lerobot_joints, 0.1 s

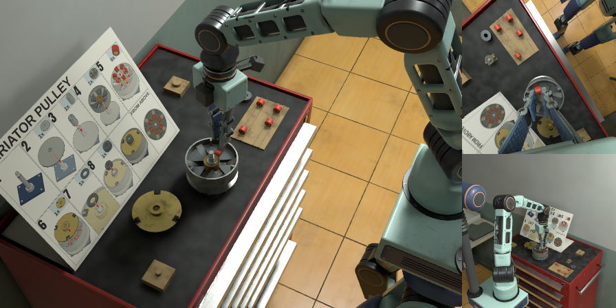R joints -42 23 -38 104 17 58 107, 484 94 126, 0 0 -100, -94 33 0, 13. Torso joints 428. Base. Camera 89 809 1085, 29 -55 -78, -89 -46 0
{"j1.pos": -42.3, "j2.pos": 23.5, "j3.pos": -38.3, "j4.pos": 104.1, "j5.pos": 17.2, "j6.pos": 58.1, "j7.pos": 106.6, "grip.pos": 9, "t1.pos": 427.8, "forward.pos": 0.0, "left.pos": 0.0, "turn_left.pos": 0.0}

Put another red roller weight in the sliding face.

{"j1.pos": -44.4, "j2.pos": 24.1, "j3.pos": -35.6, "j4.pos": 100.7, "j5.pos": 16.2, "j6.pos": 60.2, "j7.pos": 104.5, "grip.pos": 5, "t1.pos": 427.7, "forward.pos": -0.1, "left.pos": 0.2, "turn_left.pos": 0.0}
